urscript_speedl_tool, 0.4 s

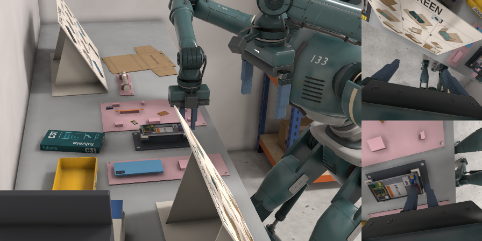R 37 737 1362, -1 100 1, 98 1 18, 21. L 174 457 959, 0 100 0, -43 0 90, 110. Base. Camera 1570, 1 47 88, 100 -2 0

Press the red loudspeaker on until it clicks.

speedl(in_tool([0.001, 0.001, 0.015, 0.00, 0.00, 0.00]), a=5) # right
rq_move(207) # right
speedl(in_tool([0.000, 0.000, 0.000, 0.00, 0.00, 0.00]), a=5) # left
rq_move(0) # left
set_base([0.000, 0.000, 0.000])
